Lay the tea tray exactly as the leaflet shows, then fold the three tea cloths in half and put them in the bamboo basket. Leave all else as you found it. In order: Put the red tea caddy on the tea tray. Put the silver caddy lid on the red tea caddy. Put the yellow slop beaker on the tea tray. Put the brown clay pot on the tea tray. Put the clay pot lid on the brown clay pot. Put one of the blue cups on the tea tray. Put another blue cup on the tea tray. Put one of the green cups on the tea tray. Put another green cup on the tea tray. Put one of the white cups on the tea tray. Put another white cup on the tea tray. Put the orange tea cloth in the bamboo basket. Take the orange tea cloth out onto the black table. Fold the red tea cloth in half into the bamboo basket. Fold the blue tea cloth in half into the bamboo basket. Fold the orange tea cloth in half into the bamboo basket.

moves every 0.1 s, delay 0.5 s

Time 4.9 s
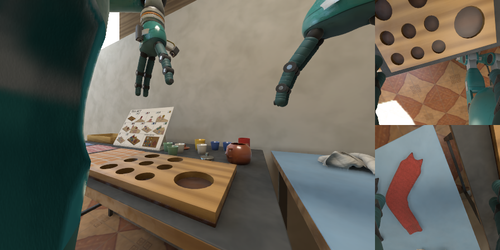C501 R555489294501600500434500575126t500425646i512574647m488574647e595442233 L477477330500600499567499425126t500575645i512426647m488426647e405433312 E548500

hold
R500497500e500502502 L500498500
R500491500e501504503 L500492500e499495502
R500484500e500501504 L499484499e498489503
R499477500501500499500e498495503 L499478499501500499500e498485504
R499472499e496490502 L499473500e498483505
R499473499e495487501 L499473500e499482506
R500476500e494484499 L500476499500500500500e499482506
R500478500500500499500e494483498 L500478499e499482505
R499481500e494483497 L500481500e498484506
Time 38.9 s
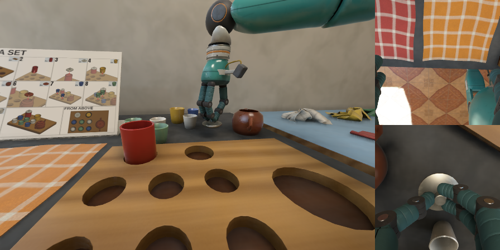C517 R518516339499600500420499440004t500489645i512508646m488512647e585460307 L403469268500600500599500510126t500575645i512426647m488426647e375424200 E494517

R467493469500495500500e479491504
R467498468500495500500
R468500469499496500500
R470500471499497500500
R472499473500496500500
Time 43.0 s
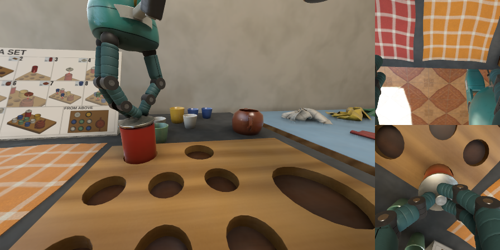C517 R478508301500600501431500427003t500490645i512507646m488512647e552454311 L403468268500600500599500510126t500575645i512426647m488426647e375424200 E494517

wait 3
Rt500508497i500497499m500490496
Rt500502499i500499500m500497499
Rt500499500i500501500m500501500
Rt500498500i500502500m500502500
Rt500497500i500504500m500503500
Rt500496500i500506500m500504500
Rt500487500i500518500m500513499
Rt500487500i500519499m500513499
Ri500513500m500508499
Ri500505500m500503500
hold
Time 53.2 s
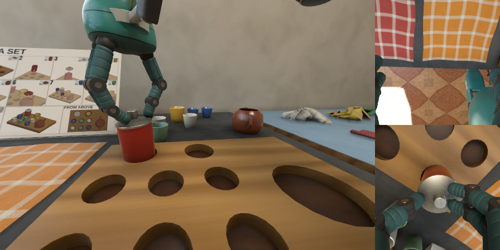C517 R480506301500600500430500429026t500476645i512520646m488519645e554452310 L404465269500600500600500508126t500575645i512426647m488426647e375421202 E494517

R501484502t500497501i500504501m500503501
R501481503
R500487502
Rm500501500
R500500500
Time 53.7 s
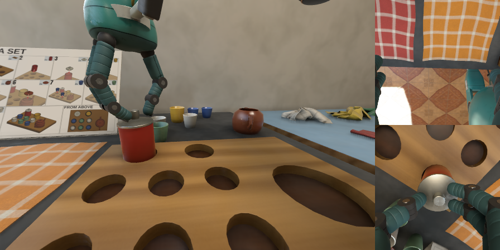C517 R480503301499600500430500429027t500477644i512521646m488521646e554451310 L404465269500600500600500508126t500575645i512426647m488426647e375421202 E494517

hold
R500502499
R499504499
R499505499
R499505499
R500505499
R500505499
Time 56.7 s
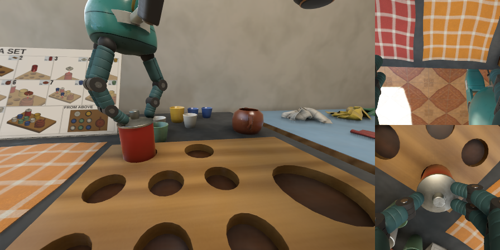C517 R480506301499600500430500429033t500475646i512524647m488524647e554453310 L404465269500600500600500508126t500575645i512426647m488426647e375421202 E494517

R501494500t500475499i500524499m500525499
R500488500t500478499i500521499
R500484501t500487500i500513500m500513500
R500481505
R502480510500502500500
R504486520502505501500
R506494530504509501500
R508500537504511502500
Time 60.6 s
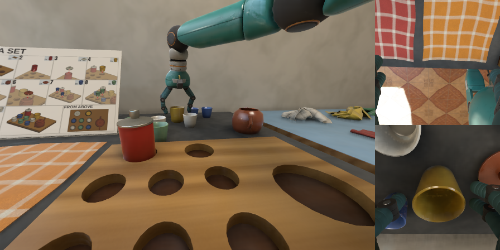C517 R492518377496597525402500481073t500455645i512545647m488545647e548461310 L404465269500600500600500508126t500575645i512426647m488426647e375421202 E494517

Rt500505500i500495500m500495500
Rt500505500i500495500m500495500
Rt500505500i500495500m500495500
Rt500499500i500495500m500499500
Rt500501500i500499500
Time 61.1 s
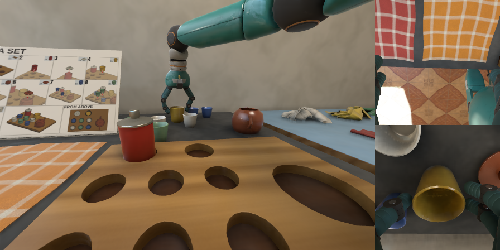C517 R492518377496597525402500481061t500461645i512539647m488539647e548461310 L404465269500600500600500508126t500575645i512426647m488426647e375421202 E494517

Rt500506499i500497499m500496499
Rt500512498i500494499m500492499
Rt500515497i500490498m500489498
hold
Rt500514497i500489498m500488498
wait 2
R500495499
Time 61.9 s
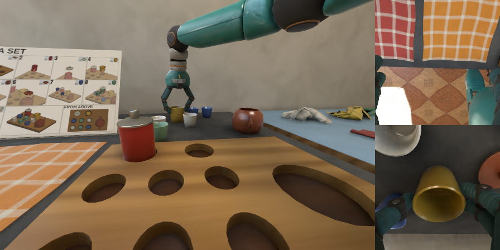C517 R493518377496597525402500481052t500466645i512533646m488536647e548461310 L404465269500600500600500508126t500575645i512426647m488426647e375421202 E494517

R500490499
R501484498
R501479497
R501474495
R501471491500499500500
R504474480500496500500e521482500
R508481468500492500500
R511490460500489500500
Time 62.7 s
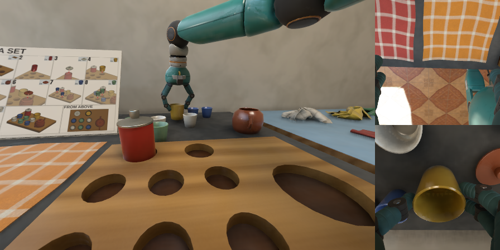C517 R493513376496597525402500481052t500466645i512533646m488536646e549458310 L404465269500600500600500508126t500575645i512426647m488426647e375421202 E494517

R511498456499488500500
R510500455499489500500
R511501455499489500500
R511500455500488500500e529496494
R511500455500488500500
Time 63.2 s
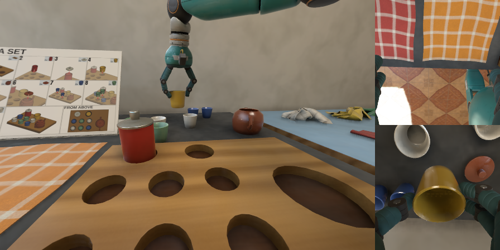C517 R497505363493597525404500471052t500466645i512533646m488536646e566456309 L408470266500600500599500510126t500575645i512426647m488426647e380426198 E494517

R511500455499488500500
R510501457499489500500
R509501460499490500500
R509500463499490500500
R508500466499491500500
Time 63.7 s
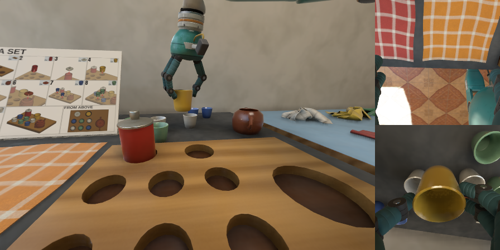C517 R500500340488596524412501452052t500466645i512533646m488536646e580451307 L404465269500600500600500508126t500575645i512426647m488426647e375422202 E494517

R507501470499492500500
R506502475500493500500e507497496
R505503478500494500500e505498497
R504506483e504500498
R503509489
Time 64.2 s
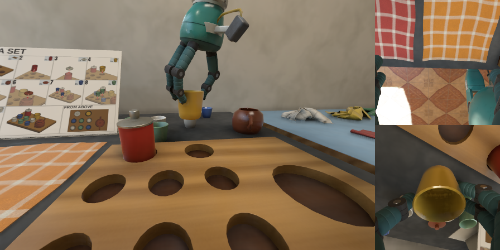C517 R505500318483596520424500435052t500466645i512533646m488536646e590451303 L404465269500600500600500508126t500575645i512426647m488426647e375421202 E494517

R502508493
R501507495
R500504498
hold
hold
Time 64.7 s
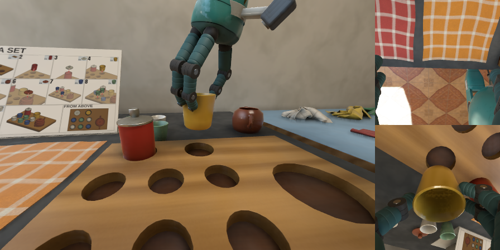C517 R508502305481596519430500428052t500466645i512533646m488536646e593450302 L404464269500600500600500508126t500575645i512426647m488426647e375421202 E494517

hold
R500501500
R500503500
R500504500
R500505500
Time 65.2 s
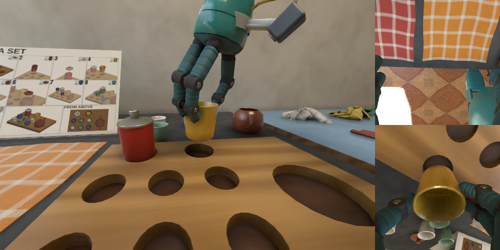C517 R508505304481597518430500428052t500466645i512533646m488536646e593451302 L404465269500600500600500508126t500575645i512426647m488426647e375421202 E494517

R500505500
R500504500
R500504500
R500505500
R500505500
R500505500
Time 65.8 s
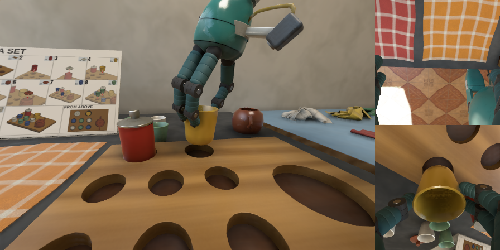C517 R508507304481597518430500428052t500466645i512533646m488536646e593453302 L404465269500600500600500508126t500575645i512426647m488426647e375421202 E494517

R500505500
R500505500
R500504500
R500504500
R500505500
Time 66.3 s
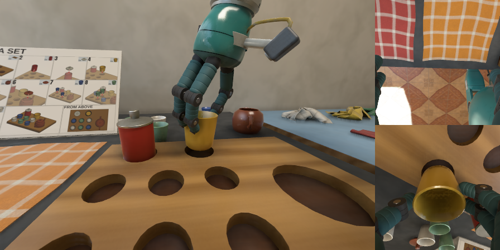C517 R508510304481597518430500428052t500466645i512533646m488536646e593455303 L404465269500600500600500508126t500575645i512426647m488426647e375421202 E494517

R500505499
R500505499
R500505500
R500504501
R500504500
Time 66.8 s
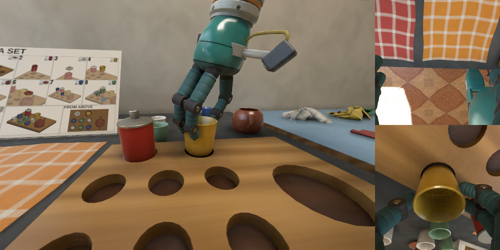C517 R508513304481597518430500428052t500466645i512533646m488536646e593456303 L404465269500600500600500508126t500575645i512426647m488426647e375421202 E494517

R500505500
R500505500
R501504500
R500500500
hold
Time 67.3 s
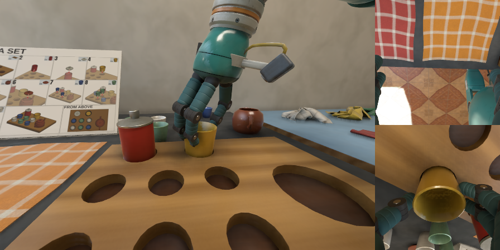C517 R508515304481597518430500428052t500466645i512533646m488536646e593458303 L404465269500600500600500508126t500575645i512426647m488426647e375421202 E494517

R500500500
hold
hold
hold
Rt500511498i500492499m500491499
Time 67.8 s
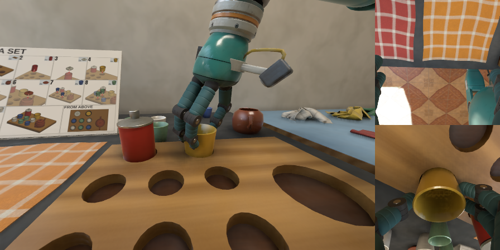C517 R508516304481597518430500428052t500466645i512533646m488536646e593459303 L404465269500600500600500508126t500575645i512426647m488426647e375421202 E494517

Rt500504500i500497500m500497500
Rt500499500i500501500m500501500
Rt500498500i500502500m500502500
Rt500497500i500503500m500503500
Rt500496500i500504500m500504500
Rt500489500i500511500m500511500
Ri500511500m500508500
hold
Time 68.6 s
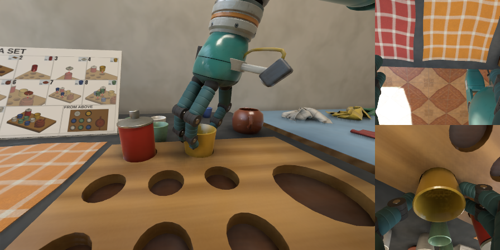C517 R508516304481597518430500428057t500463645i512535647m488538647e593458303 L404465269500600500600500508126t500575645i512426647m488426647e375421202 E494517

hold
hold
hold
R501496499t500493500i500506500m500507500
R503490498
R504484497
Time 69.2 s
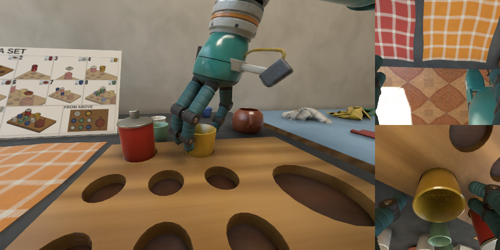C517 R508516304481597518430500428077t500452645i512547647m488546647e593459303 L404465269500600500600500508126t500575645i512426647m488426647e375421202 E494517

R504480497t500498500m500502500
R506476499
R510475502499501499500i500501500
R512480507497507499500
R512488512495512499500
R514494517494514498500
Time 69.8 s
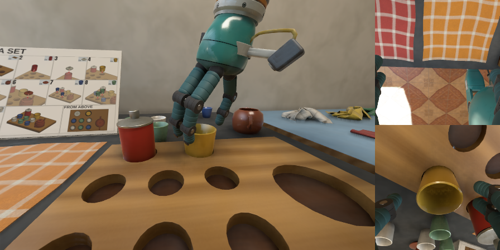C517 R510510302481596518430500428090t500446646i512552647m488553647e594455302 L404465269500600500600500508126t500575645i512426647m488426647e375421202 E494517

R516496521493515498500
R517498522493515498500
R517498522493515498500
R517498522494515498500
R517498522494515498500
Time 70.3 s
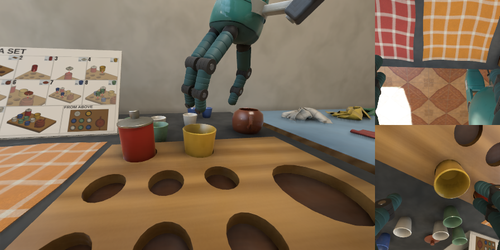C517 R516501307485598514420497440090t500446646i512553647m488553647e599450299 L404465269500600500600500508126t500575645i512426647m488426647e375421202 E494517

R517498522494515498500
R516498522494515498500e501497499
R517499523493515498500e501497499
R517498523493515498500
R517498522494515498500
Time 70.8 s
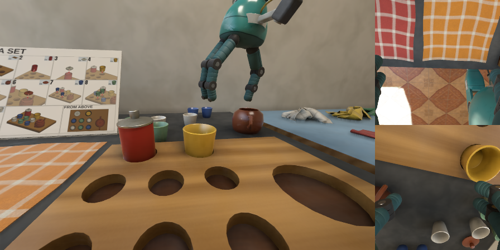C517 R526499319492600505406494466090t500446646i512553647m488553647e602450297 L404465269500600500600500508126t500575645i512426647m488426647e375421202 E494517

R517498522494515498500
R517498522494515498500
R516498521494515498500
R514499519494514498500
R513500518495512498500
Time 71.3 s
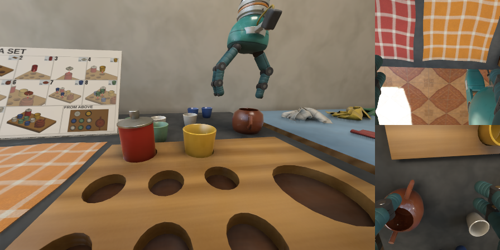C517 R536498331494600493400494495090t500446646i512553647m488553647e602449297 L404465269500600500600500508126t500575645i512426647m488426647e375421202 E494517

R512501515496511499500
R510503513496509499500
R511506513498505499500
R512509514
R511510513
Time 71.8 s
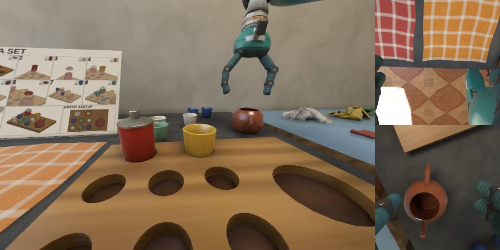C517 R545498342495598483403499523090t500446646i512553647m488553647e599450299 L404465269500600500600500508126t500575645i512426647m488426647e375421202 E494517

R509510510
R506508506
R504506504
R502503503
hold
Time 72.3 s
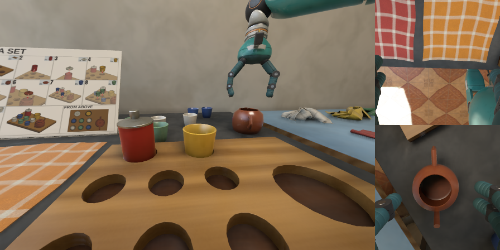C517 R551501349494598480405500531090t500446646i512553647m488553647e597452300 L404465269500600500600500508126t500575645i512426647m488426647e375421202 E494517

R500500500
hold
Rt500496500i500504500m500504500
R500501500t500487500i500513500m500513500
R499503499t500488500
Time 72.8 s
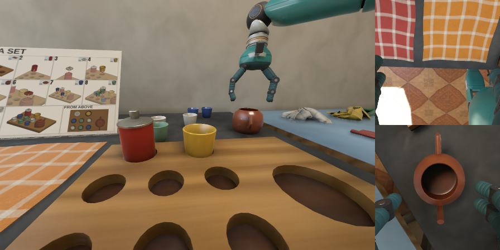C517 R553504351494598480405500531090t500446646i512553647m488553647e597454301 L404465269500600500600500508126t500575645i512426647m488426647e375421202 E494517

R499504499t500491500
R499505499t500496500
R499507498
R499508498e502501499
R499510498e502502499
R499511498500500501500t500501500e503504499
R499512497e503504499
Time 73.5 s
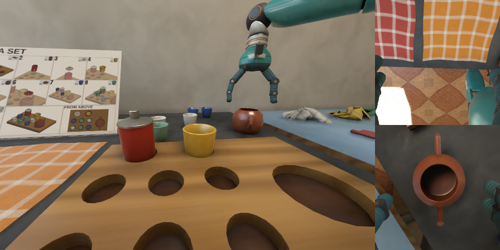C517 R553505351494598480405500531115t500433646i512565647m488565647e597454300 L404465269500600500600500508126t500575645i512426647m488426647e375421202 E494517

R499513497
R499512498
R499512498
R499511498
R499510498
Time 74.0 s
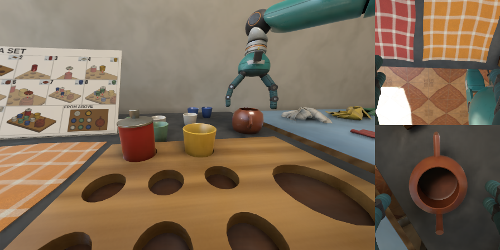C517 R552510350493598480405500531116t500433646i512565647m488565647e599456300 L404465269500600500600500508126t500575645i512426647m488426647e375422202 E494517

R499508498
R499507498
R500507498
R500506499
R500505500
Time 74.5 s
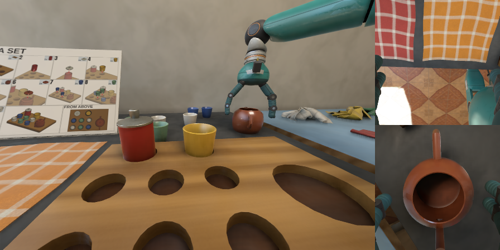C517 R552517348493598480405500531115t500433646i512565647m488565647e599459300 L404465269500600500600500508126t500575645i512426647m488426647e375421202 E494517

R499504499
hold
R500500500
hold
hold
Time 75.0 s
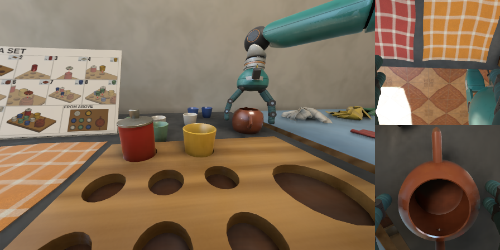C517 R551521348493598480405500531115t500433646i512565647m488565647e600460300 L404465269500600500600500508126t500575645i512426647m488426647e375421202 E494517

Rt500504500i500496500m500496500
Ri500495500
Rt500504500m500496500
Rt500503500i500496500m500496500
Ri500495500m500496500
Rt500502500m500496500
Rt500502500i500495500m500496500
Rt500503500i500495500m500496500
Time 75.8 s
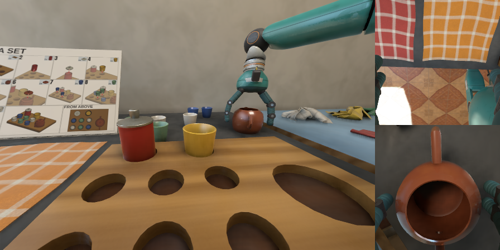C517 R551521347493598480405500531106t500438646i512560647m488561647e600461299 L404465269500600500600500508126t500575645i512426647m488426647e375421202 E494517

Rt500503500i500495500m500496500
Rt500503500i500495500m500496500
Rt500503500i500495500m500496500
Rt500504500i500495500m500495500
Ri500501500m500495500
Rt500504500i500501500m500495500
Rt500500499i500499500m500499500
Rt500508500i500492500m500494500
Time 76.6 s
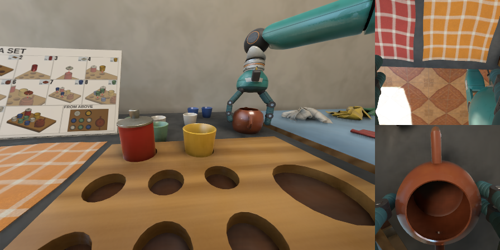C517 R551521347493598480405500531093t500443646i512551647m488553647e600461299 L404465269500600500600500508126t500575645i512426647m488426647e375421202 E494517

Rt500518500i500485500m500487500
Rt500525499i500481499m500481499
hold
Rt500525498i500480499m500480499
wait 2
R500495500
R500489500
R500483500
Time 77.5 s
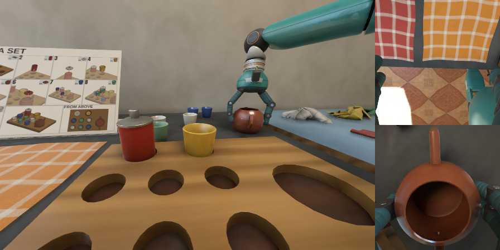C517 R551521347493598480405500531084t500448645i512548647m488549647e600461299 L404465269500600500600500508126t500575645i512426647m488426647e375421202 E494517

R500478499
R499474495
R499473488500499500500e506485495
R497478475500496500500e512486491
R495487463500492500500e517492488
R494495456500491500500e516494488
R493498454499491500500e515495488
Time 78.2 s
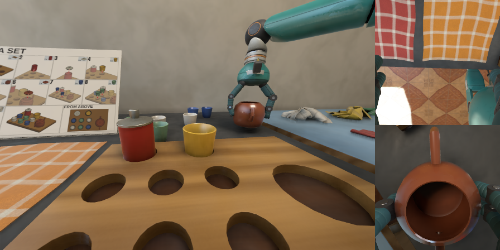C517 R551513347493598480405500531084t500448645i512549647m488549647e600457299 L404465269500600500600500508126t500575645i512426647m488426647e375421202 E494517

R493498454499491500500e513494489
R494500454499491500500
R494498454500491500500
R494498455500491500500
R494499458499492500500
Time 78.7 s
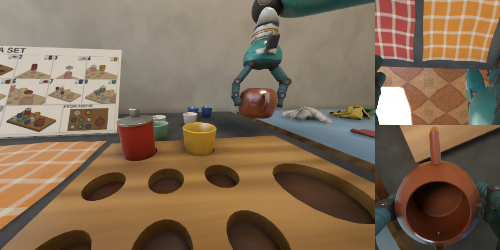C517 R548505329496598480402500520084t500448645i512549647m488549647e609451292 L404464269500600500600500508126t500575645i512426647m488426647e375420202 E494517

R494499462499493500500
R495499465499493500500
R496499469499494500500e501495498
R496500473499495500500e498495500
R496502477500495500500
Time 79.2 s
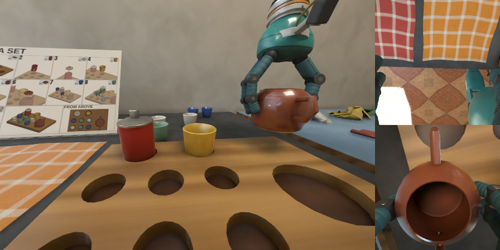C517 R545505304500598480400500503084t500448645i512549647m488549647e614450287 L404465269500600500600500508126t500575645i512426647m488426647e375421202 E494517

R497505482
R498506486499499500500
R499506491
R499505494
R499503497
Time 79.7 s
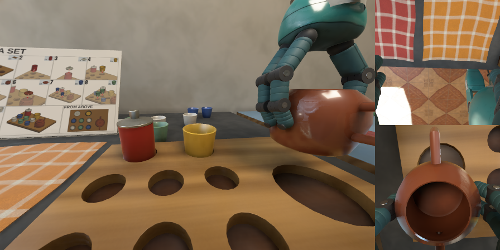C517 R542505286502598479400500491084t500448645i512549647m488549647e614448287 L404465269500600500600500508126t500575645i512426647m488426647e375421202 E494517

hold
hold
hold
R500500500
R500503500
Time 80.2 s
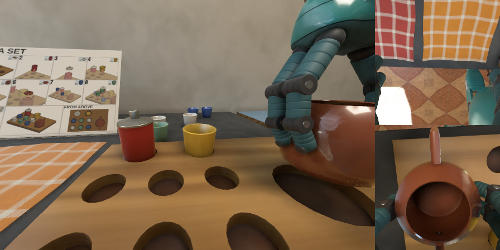C517 R541509281503598479401500489084t500448645i512549647m488549647e614450288 L404465269500600500600500508126t500575645i512426647m488426647e375421202 E494517

R500504500
R500504499
R500505499
R500505499
R500504500
R500504500
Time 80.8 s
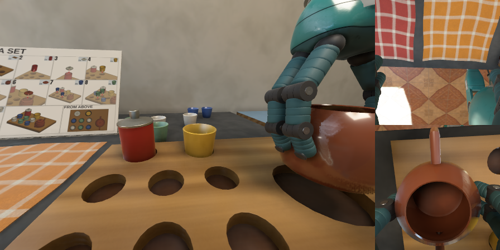C517 R541510280503598479401500489084t500448645i512549647m488549647e614450288 L404465269500600500600500508126t500575645i512426647m488426647e375421202 E494517

R500505500
R500505500
R500504500
R500504500
R500504500
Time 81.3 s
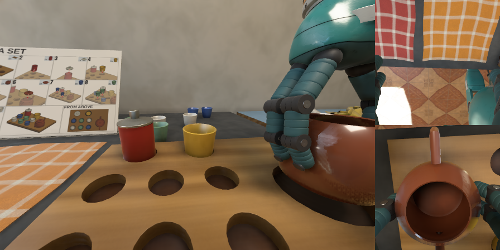C517 R541513280503598479401500489084t500448645i512549647m488549647e614452288 L404465269500600500600500508126t500575645i512426647m488426647e375421202 E494517

R500504500
R500505500
R500505500
R500504500
R500504500
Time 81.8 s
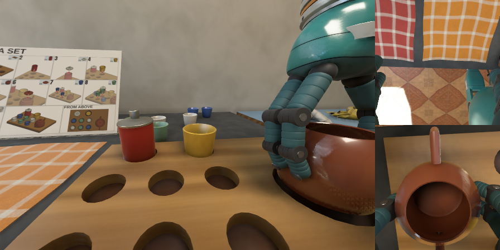C517 R541515280503598479401500489084t500448645i512549647m488549647e614453288 L404465269500600500600500508126t500575645i512426647m488426647e375421202 E494517

R500504500
R500505500
R500505500
R500504500
R500499500
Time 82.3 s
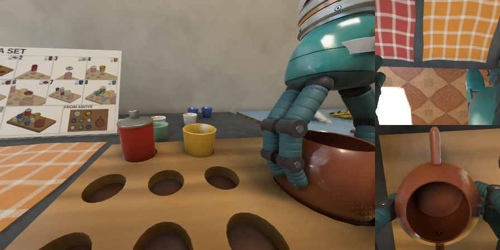C517 R541518280503598479401500489084t500448645i512549647m488549647e614455289 L404465269500600500600500508126t500575645i512426647m488426647e375421202 E494517

hold
hold
hold
hold
hold
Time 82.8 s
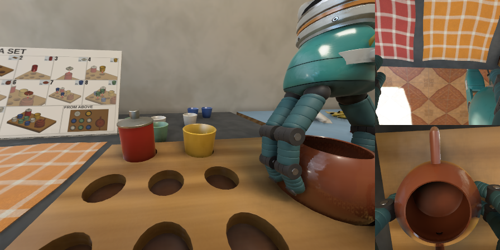C517 R541519280502598479401500489084t500448645i512549647m488549647e614456289 L404465269500600500600500508126t500575645i512426647m488426647e375421202 E494517

R500500500t500513500i500489500m500489500
Rt500501500i500499500m500499500
Rt500499500i500501500m500501500
Rt500498500i500503500m500503500
Rt500497500i500504500m500504500
Rt500494500i500508500m500507500
Rt500488500i500513500m500512500
Rt500491500
Rt500495500
hold
